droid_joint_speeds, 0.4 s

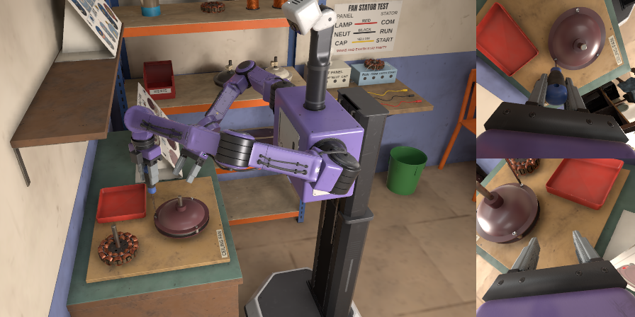R joints 93 82 64 133 41 37 23, 466 -204 88, 57 42 -71, 59 -81 0, 66. L joints 111 -1 68 55 86 104 -120, 579 -22 224, 0 1 -100, -67 74 1, 33. Torso joints 736. Base. Camera 510 1072 988, -17 -82 -55, -98 21 -1

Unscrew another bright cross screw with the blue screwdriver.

[0.00, -0.01, 0.00, 0.00, 0.00, 0.00, 0.00, 0.29, -0.03, 0.01, 0.00, 0.01, -0.01, -0.04, -0.27, 1.00, 0.000, 0.000, 0.000, 0.000]
